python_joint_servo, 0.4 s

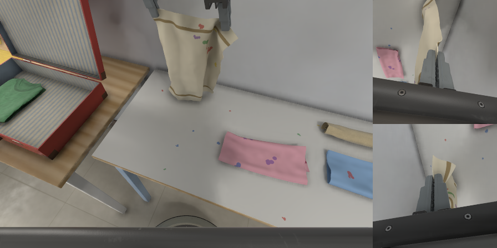R joints 138 -11 -138 71 -70 51 88, 586 -99 341, 12 -26 -96, -92 34 -21, 2. L joints 126 6 -123 59 -62 50 41, 655 85 342, 10 -29 -95, 92 -34 20, 2. Torso joints 642. Base. Head 0 55. Camera 123 -1 567, 57 0 -82, 0 -100 0
right.servo_j([2.406, -0.199, -2.416, 1.241, -1.220, 0.896, 1.536])
right.gripper.move(0.002)
left.servo_j([2.199, 0.099, -2.148, 1.028, -1.079, 0.880, 0.712])
left.gripper.move(0.002)
torso.move(0.642)
base.move(0.000, 0.000, 0.000)
head.move(0.001, 0.961)

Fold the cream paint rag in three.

right.servo_j([2.395, -0.147, -2.293, 1.385, -1.230, 0.827, 1.659])
right.gripper.move(0.003)
left.servo_j([2.188, 0.204, -2.055, 1.240, -1.105, 0.763, 0.790])
left.gripper.move(0.003)
